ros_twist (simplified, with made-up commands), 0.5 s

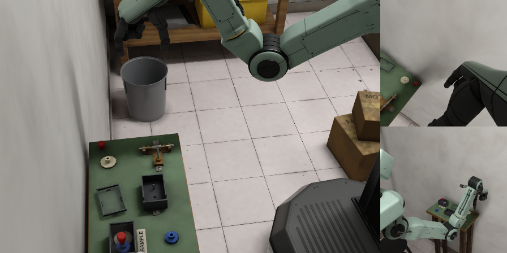R 700 -153 251, 0 0 -100, 100 0 0, 61, tips 20 0 149, 19 108 150, 8 53 90, -14 48 80. Base. Camera 784 837 932, -15 -70 -69, -98 21 0

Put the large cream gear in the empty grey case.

twist: {linear: {x: 0.039, y: 0.127, z: -0.067}, angular: {x: 0.00, y: 0.00, z: 0.00}}
gripper: {position: 0.032}
thumb: {thumb_x: 0.000, thumb_y: 0.033, thumb_z: 0.000}
index: {index_x: 0.000, index_y: -0.035, index_z: 0.000}
middle: {middle_x: 0.000, middle_y: 0.000, middle_z: 0.000}
ring: {ring_x: 0.000, ring_y: 0.000, ring_z: 0.000}
cmd_vel: {linear: {x: 0.000, y: 0.000}, angular: {z: 0.000}}
